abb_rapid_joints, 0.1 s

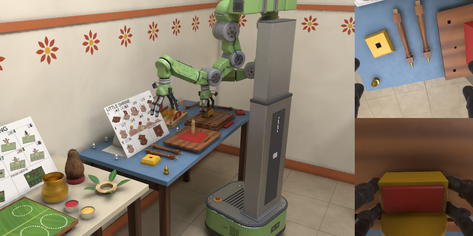R joints -36 -17 49 58 139 118 72, 364 0 81, -8 -9 -99, -25 97 -7, 74, tips 18 -45 146, 18 45 147, -18 44 147, -18 -46 147. L joints 75 -21 68 68 67 -156 82, 181 563 260, 0 0 -100, 0 -100 0, 126, tips 18 74 147, 18 -74 147, -18 -74 147, -18 74 147. Torso joints 790. Base. Camera -1184 1826 895, 67 -66 -34, -70 -71 0
T_ROB_R: MoveAbsJ [-35.8,-17.3,49.0,57.5,138.9,118.0,71.8], vmax, fine, tool0;
T_ROB_R: g_MoveTo 74.0;
T_ROB_R: Set_thumb [18.4,-45.5,146.5];
T_ROB_R: Set_index [18.4,44.6,146.7];
T_ROB_R: Set_middle [-18.4,44.4,146.7];
T_ROB_R: Set_ring [-18.4,-45.6,146.7];
T_ROB_L: MoveAbsJ [74.7,-21.1,68.3,68.5,66.7,-155.8,82.1], vmax, fine, tool0;
T_ROB_L: g_MoveTo 126.1;
T_ROB_L: Set_thumb [18.4,74.0,146.6];
T_ROB_L: Set_index [18.4,-74.1,146.5];
T_ROB_L: Set_middle [-18.4,-74.1,146.5];
T_ROB_L: Set_ring [-18.4,74.1,146.5];
Set_torso [790.0];
Set_base [0.0,0.0,0.0];

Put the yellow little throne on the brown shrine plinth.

T_ROB_R: MoveAbsJ [-36.2,-17.8,48.3,58.5,139.5,116.2,72.8], vmax, fine, tool0;
T_ROB_R: g_MoveTo 58.7;
T_ROB_R: Set_thumb [18.4,-27.9,144.4];
T_ROB_R: Set_index [18.4,18.0,142.7];
T_ROB_R: Set_middle [-18.4,17.7,142.2];
T_ROB_R: Set_ring [-18.4,-17.0,142.2];
